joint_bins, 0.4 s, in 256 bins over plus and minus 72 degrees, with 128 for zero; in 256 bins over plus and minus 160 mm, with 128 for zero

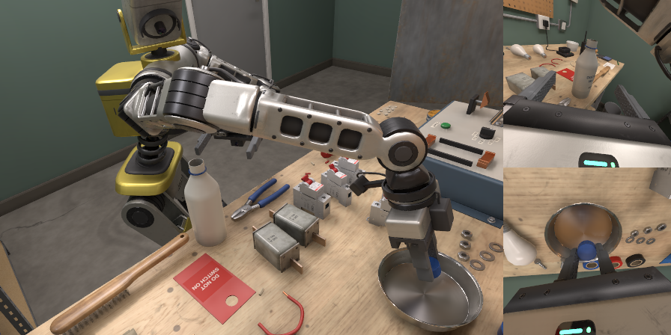R joints -54 131 26 56 -60 58 -155, 560 -548 77, 30 -19 -94, 54 84 0, 32. L joints 59 1 -79 110 -111 23 -6, 221 -267 134, -24 -97 -9, -97 24 -1, 110. Torso joints 366. Camera 336 -908 516, -8 83 -56, 100 3 -9

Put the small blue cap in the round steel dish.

122 127 127 130 128 120 130 56 128 128 128 128 128 128 128 255 128
